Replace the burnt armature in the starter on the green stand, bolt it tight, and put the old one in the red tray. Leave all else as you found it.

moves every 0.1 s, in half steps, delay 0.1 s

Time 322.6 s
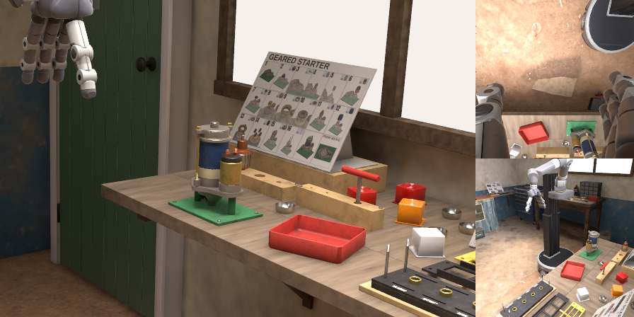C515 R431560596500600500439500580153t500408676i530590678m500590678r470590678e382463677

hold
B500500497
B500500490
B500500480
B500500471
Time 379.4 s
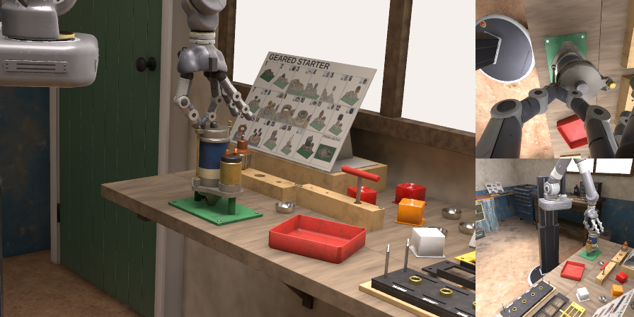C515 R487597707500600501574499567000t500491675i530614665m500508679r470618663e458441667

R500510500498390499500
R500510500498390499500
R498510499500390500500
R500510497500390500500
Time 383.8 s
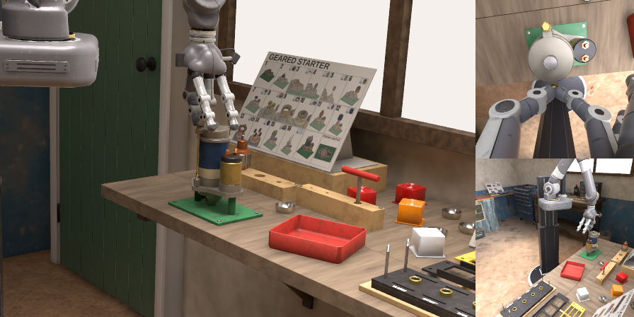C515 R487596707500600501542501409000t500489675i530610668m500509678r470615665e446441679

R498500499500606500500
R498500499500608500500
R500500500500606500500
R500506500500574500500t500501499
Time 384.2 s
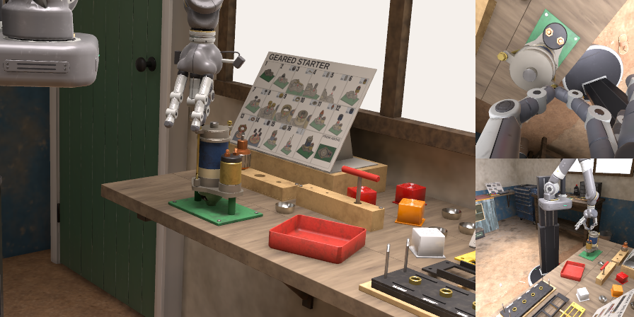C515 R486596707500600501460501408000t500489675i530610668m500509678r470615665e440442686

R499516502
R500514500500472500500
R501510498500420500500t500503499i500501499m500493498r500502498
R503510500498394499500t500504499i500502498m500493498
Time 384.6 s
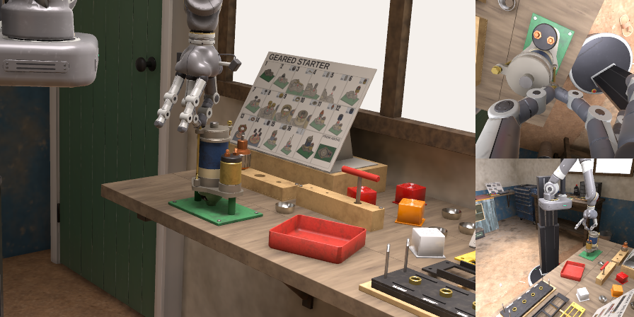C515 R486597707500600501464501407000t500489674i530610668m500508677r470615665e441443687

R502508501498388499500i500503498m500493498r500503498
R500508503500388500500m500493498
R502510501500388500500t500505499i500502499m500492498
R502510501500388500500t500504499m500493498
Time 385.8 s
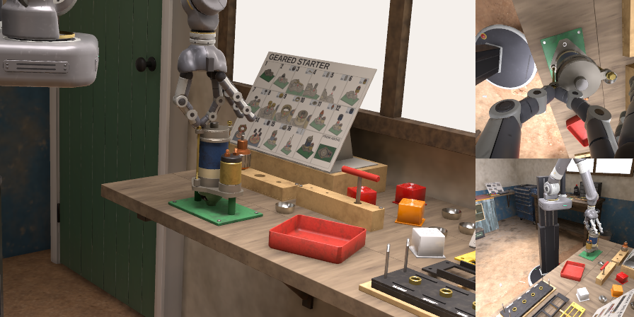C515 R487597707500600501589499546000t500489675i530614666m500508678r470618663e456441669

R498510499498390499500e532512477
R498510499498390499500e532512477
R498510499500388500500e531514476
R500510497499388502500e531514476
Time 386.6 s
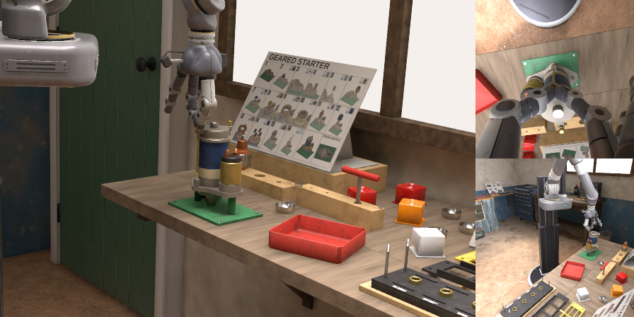C515 R486597707500600501437499577000t500489675i530614666m500508678r470618663e469445656

R501510498498388499500
R501510498498390499500
R501510498500392500500
R503510497500394500500
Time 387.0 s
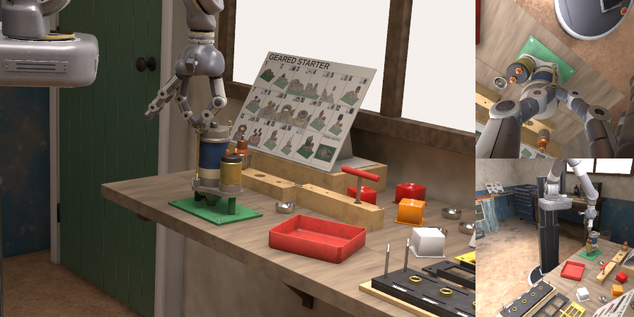C515 R486597707500600500400500506000t500489675i530614666m500508678r470618663e474448650

R503510497500394500500
R503510500500418500500
R502510501500462500500
R503510500501490498500
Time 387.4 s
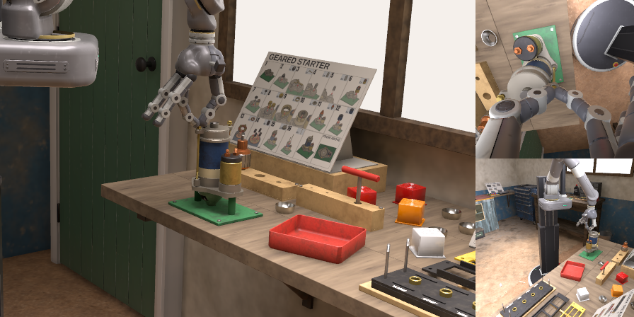C515 R486596707500600500412500452000t500489675i530614666m500508678r470618663e477450646

hold
hold
R502502501
R500494500500506500500
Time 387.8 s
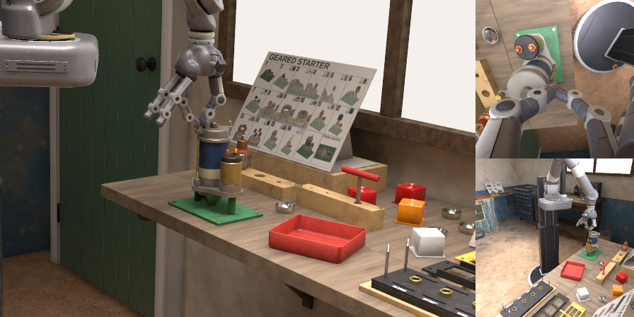C515 R486596707500600501413501451000t500489675i530614666m500508678r470618663e477450646

R502494501500542500500m500491497
R502496501500582500500
R502498501500602500500t500506498m500490496
R500500503500606500500t500507498i500498501m500489496r500499501
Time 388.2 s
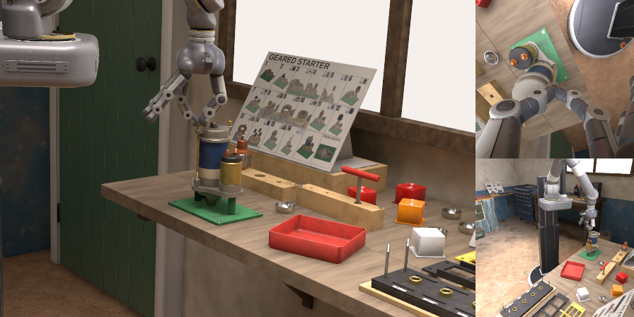C515 R486596707500600501400500493000t500489675i530614666m500507678r470618663e474448647

R502500501502608501500t500508497i500497502m500488495r500498501
R502500501502608501500i500496502m500487494
R500500500499608502500t500509496i500496502m500486493r500498502
R500500500499608502500t500510496i500496503m500485493r500494504
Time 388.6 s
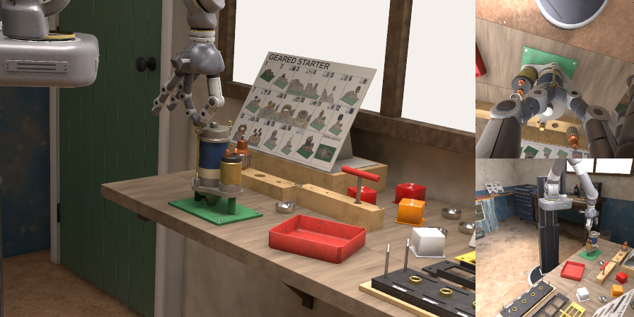C515 R486596707500600501428500569000t500489676i530610668m500507678r470616664e469445653

R502500501500606500500t500505498i500492505m500492496r500492505
R503500500500606500500t500502499m500496498r500493505
R501500498502606501500i500498501r500495503
R500500500502608501500i500503498m500496498r500498501
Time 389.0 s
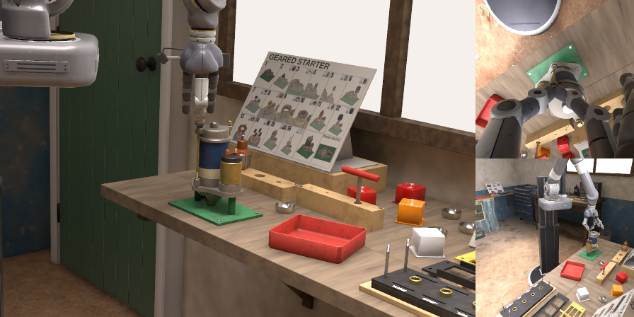C515 R487596707500600500503500600000t500489676i530603672m500508678r470609669e464443660

R501500498500608500500t500502499i500506497r500500499
R501500498500606500500i500505497r500502498
R500500500502606501500r500503498
R501500498502608501500i500501499
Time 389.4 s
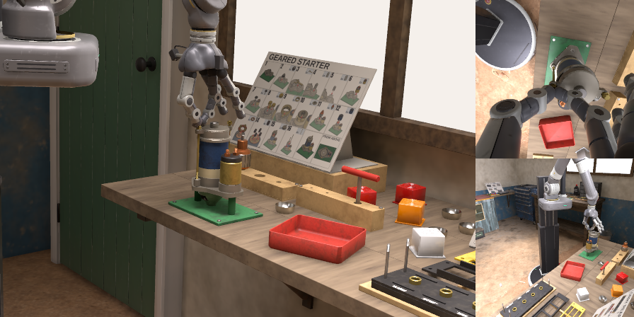C515 R487596707500600501583499556000t500489676i530609669m500508678r470608669e457441667

R500498497499608502500t500502499i500501499
R498498499499606502500i500501499m500496498r500501500
R500500500500606500500
R498502499500608500500
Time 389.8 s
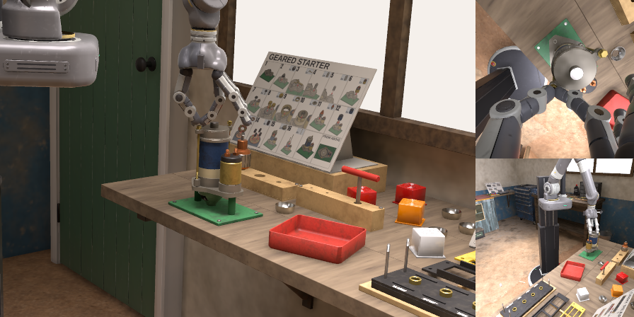C515 R487595707500600501599500486000t500488676i530610668m500508678r470611668e453440671

R498500499500606500500t500501499
R498500499500606500500e479500519
R498500499500606500500
R500500497500606500500
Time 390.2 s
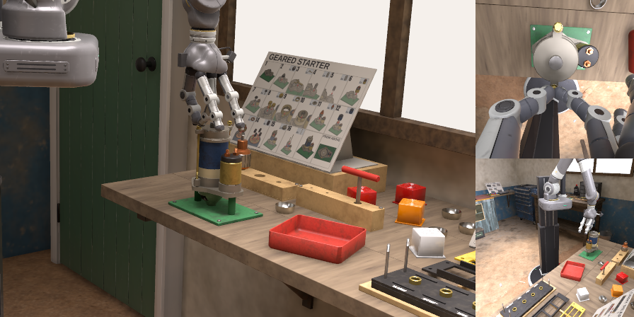C515 R487595707500600501547501412000t500488675i530610668m500508678r470611668e447440678

R498500499500608500500
R497500500500608500500
R499500502500606500500
R500502500500602500500
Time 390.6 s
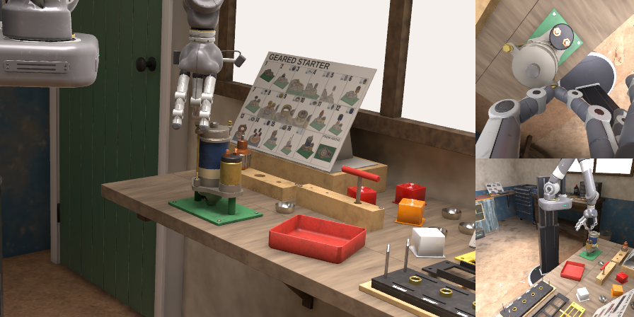C515 R486595707500600501466501406000t500488675i530610668m500508678r470611668e441441684

R500508500500564500500m500497499
R500516500500516500500
R501512498500460500500t500504498i500501499m500494497r500501499
R501510498500414500500i500502499m500493498r500502498
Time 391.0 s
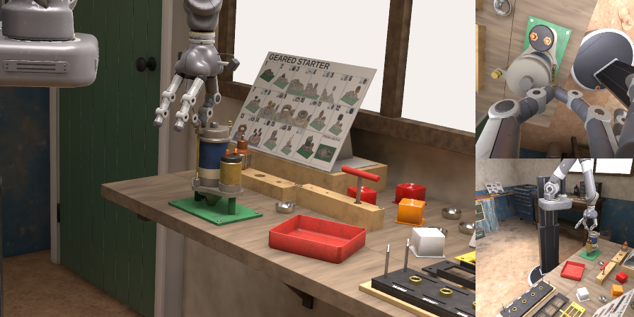C515 R486597707500600501451501413000t500488675i530610668m500507677r470611668e440442686

R503510500498394499500t500505499i500503498
R502508501498388499500r500503498
R502508501500388500500i500502499m500493498
R502510501500388500500t500504499m500494498
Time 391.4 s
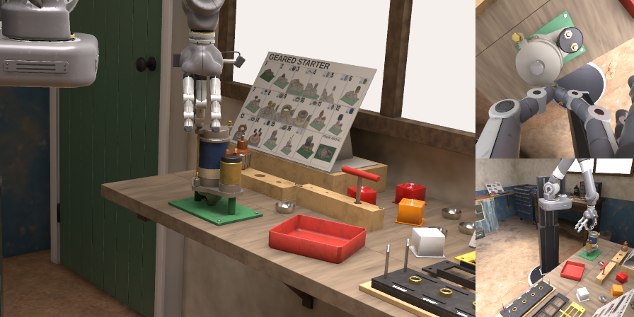C515 R487597707500600500530500405000t500489675i530613666m500507677r470614666e446441680

R502510501500388500500t500505499m500492498
R502510501500388500500
R502510501500390500500
R500510500500390500500
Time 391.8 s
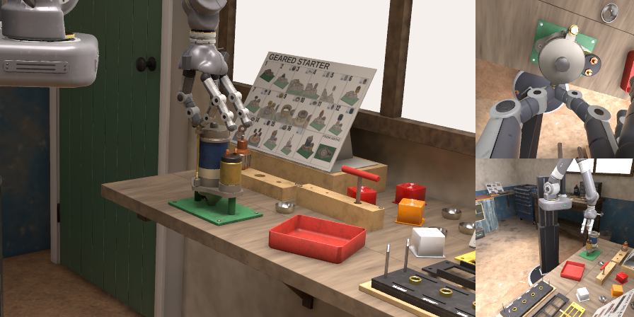C515 R487596707500600501586500450000t500489676i530614665m500507677r470614665e450441676

R500510500500388500500e536506473
R499510502500390500500e536508473
R500510500500390500500e533510476
R500510500498388499500e532510477
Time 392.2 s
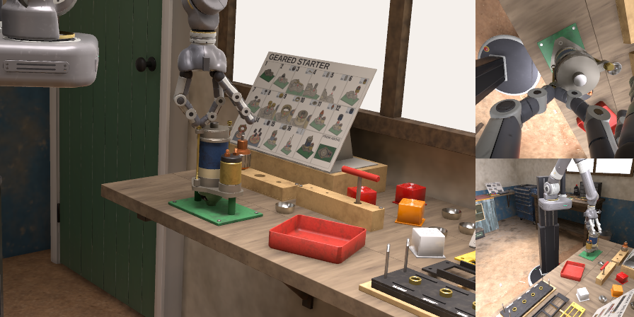C515 R487596707500600501595500530000t500489676i530614666m500507678r470614665e456441669

R498512499498388499500
R498512499500390500500
R498510499500390500500
R498512499500388500500
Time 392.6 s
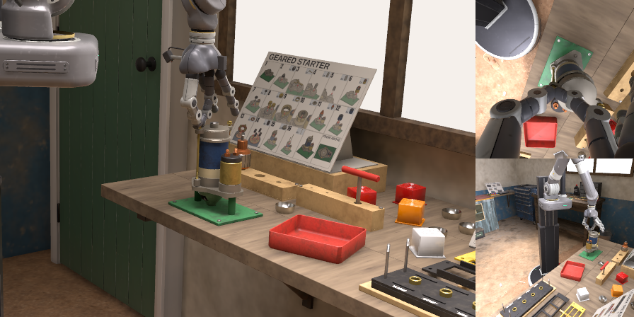C515 R487596708500600501541499591000t500489676i530614666m500507678r470614665e462442663

R498512499500388500500
R500510497498390499500
R500510497498390499500
R500512497500390500500
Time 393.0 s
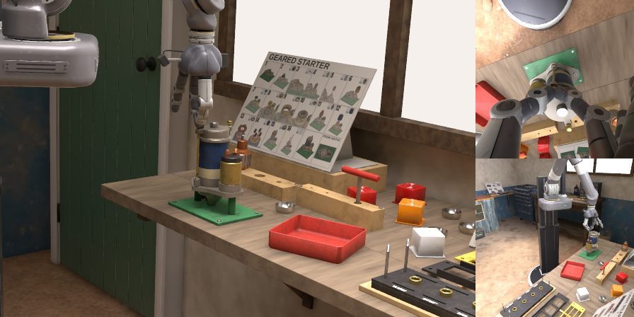C515 R486596708501600501450500587000t500489676i530614666m500507678r470614665e468444656

R501510498500390500500
R501510498500390500500
R501512498498390499500
R501510498498392499500
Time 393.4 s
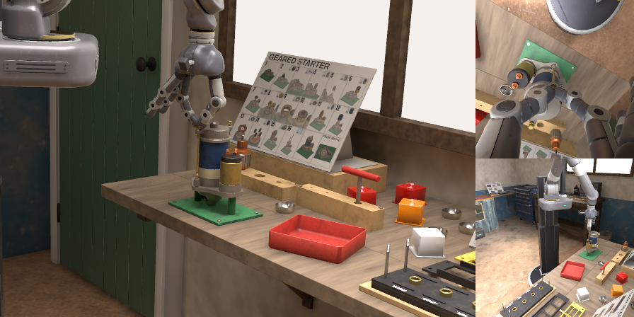C515 R486596707500600501402500522000t500489676i530614666m500507678r470614665e473447650

R501510498500394500500
R503510497500396500500
R501510498500426500500
R502510501500470500500
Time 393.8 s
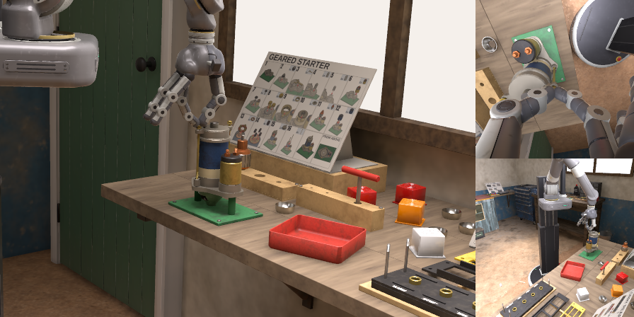C515 R486596707500600501411500454000t500489676i530614666m500507678r470614665e477450645

R502510501500492500500
hold
hold
R500504500
R500496500500500500500
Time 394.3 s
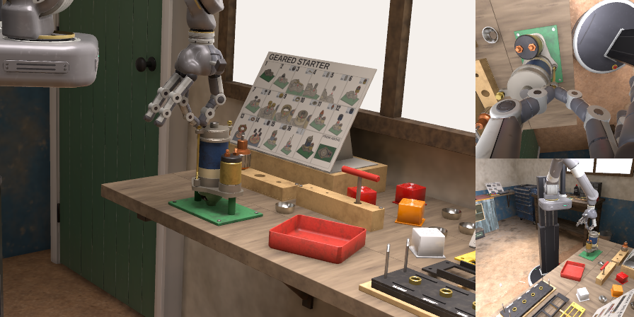C515 R486596707500600501413500451000t500489676i530614666m500507678r470614665e478451645

R500494500500530500500
R502496501500572500500t500506498
R500498503500596500500m500491496
R500500503500602500500t500507497i500499501m500490495r500499501
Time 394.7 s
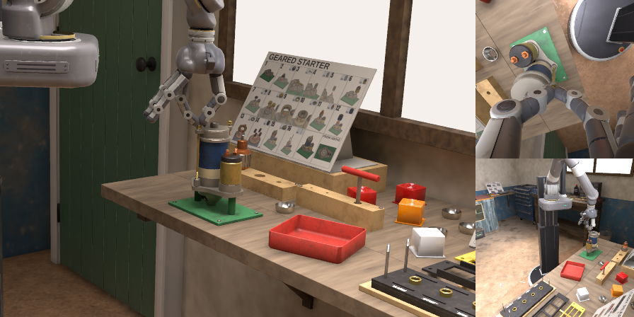C515 R486595707500600500400500496000t500489676i530614666m500507678r470614665e474448648

R502500501500604500500t500508497i500497502m500489495r500497502
R503498500502606501500t500508496m500488494r500496503
R502500501502608501500t500509496i500497502m500486494r500496502
R502500501500608500500t500510496i500496502m500485493r500496503
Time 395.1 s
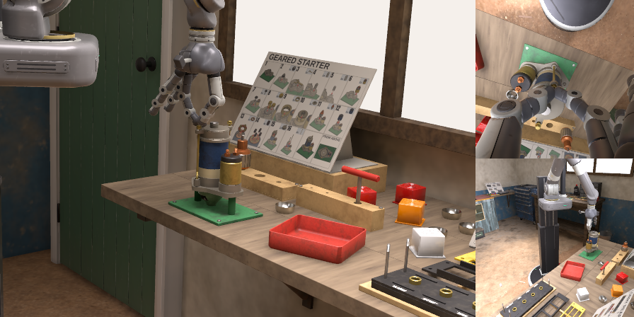C515 R486595707500600501422499563000t500489676i530611667m500507678r470611667e470445652

R502500501500608500500t500510496i500496503m500484493r500496502
R502500501500606500500t500511495i500495503m500483492r500495503
R501500498500606503500t500512495i500495503m500482491
R501500498500606503500t500512494i500496502m500481490r500496502
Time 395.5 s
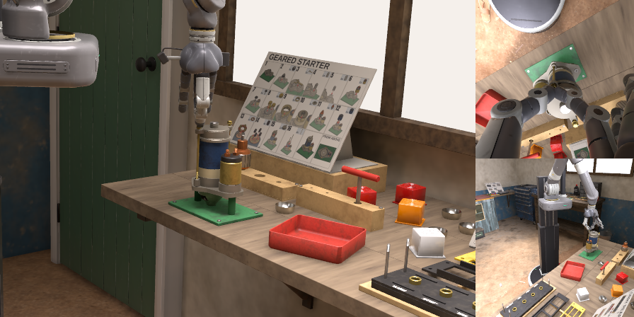C515 R487595708500600500494500600000t500489676i530607670m500507678r470606671e465443659

R501500498500608500500t500507497i500492505m500489495r500492504
R500500500500608500500t500502499i500492504m500496498r500491504
R500500500500608500500t500501499i500498501r500498501
R501500498500606500500i500505497m500496498r500506497e482496519
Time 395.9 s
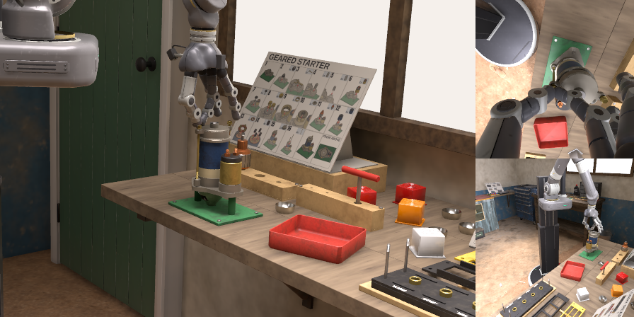C515 R487595708500600500571500570000t500489676i530599675m500508678r470598674e460441664

R500500497502606501500i500509495m500496498r500509495
R500500497502608501500i500508495r500508496
R500500497500606500500i500506497r500506497
R498500499500606500500i500504498r500504498
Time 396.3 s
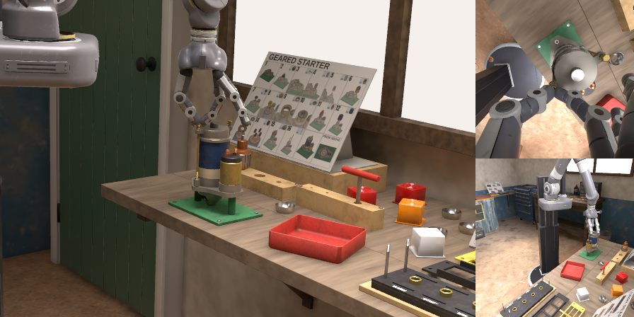C515 R487595707500600501600500494000t500488676i530607670m500508678r470607670e455440669

R498500499500606500500i500502499
R500500497500608500500t500502499i500502498m500497499r500501499
R498500499500608500500
R498500499500606500500i500500499
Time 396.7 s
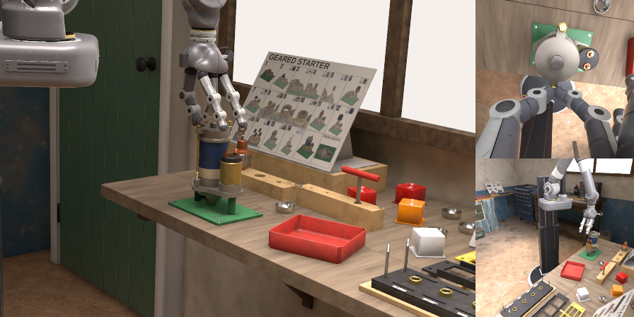C515 R487595707500600501554500416000t500488676i530611668m500508678r470610668e448440676

R498500499500606500500
R498500499500608500500
R499500502500606500500
R499500502500606500500
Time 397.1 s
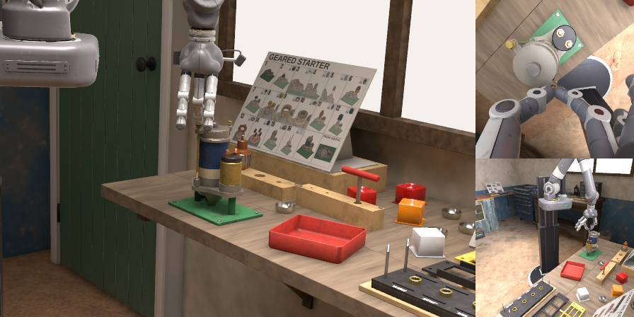C515 R486595707500600501474501403000t500488676i530610668m500508678r470610668e442441683

R499504502500582500500
R500514500500538500500
R501516498500484500500
R501512498500428500500t500504498i500502499m500494498r500502499
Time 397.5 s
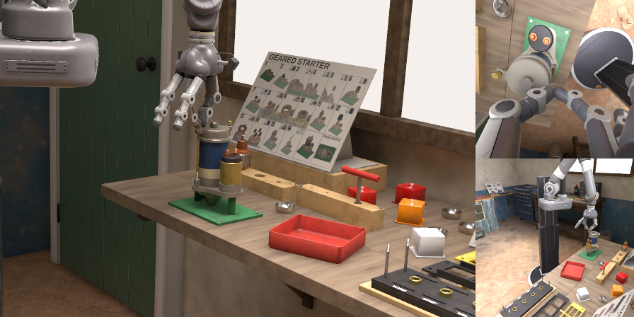C515 R486596707500600501445501416000t500488675i530610668m500508677r470610668e440442686

R503510500500396500500i500503499m500493498r500503498
R503510500500390500500t500505498i500503498e538500470
R503510500500388500500i500502499m500493498r500502499e538500470
R503510500500388500500e537502474
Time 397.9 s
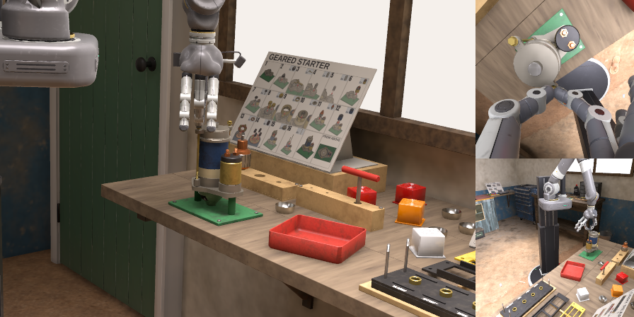C515 R487596707500600501522501402000t500488675i530613666m500507677r470613666e447441679

R502510501500388500500e535502474
R502510501500388500500t500506499m500492498e533504476
R502510501500390500500e532506477
R502510501500390500500e532506477
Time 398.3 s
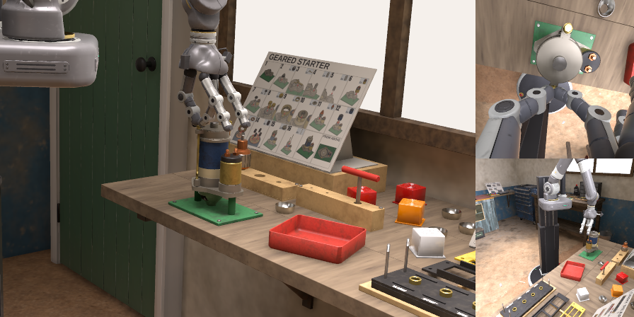C515 R487596707500600501582500443000t500488675i530614666m500507677r470614666e451441675

R502512501500388500500e533508476
R500512503500388500500e533508476
R499512502500390500500
R499512502500388500500
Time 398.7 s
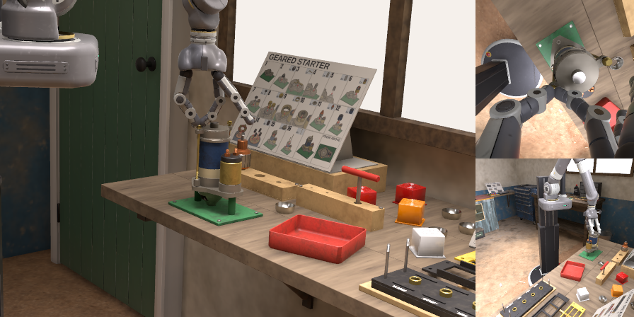C515 R487596707500600500598500522000t500488676i530614666m500507677r470614666e457441669

R499512502500388500500
R500512500500390500500
R500512500500388500500
R498512499500388500500
